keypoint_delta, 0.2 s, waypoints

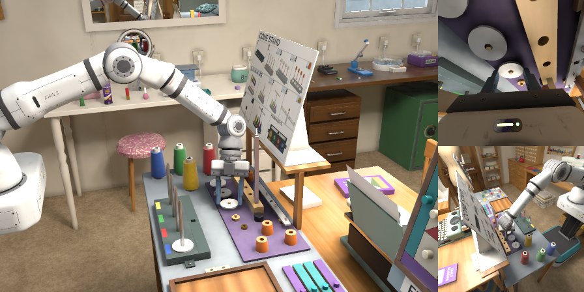R 10 642 1097, -6 90 -44, 99 0 -14, 54. Camera 671, -1 39 92, 100 3 0

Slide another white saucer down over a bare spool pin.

R500500500507500499493499501
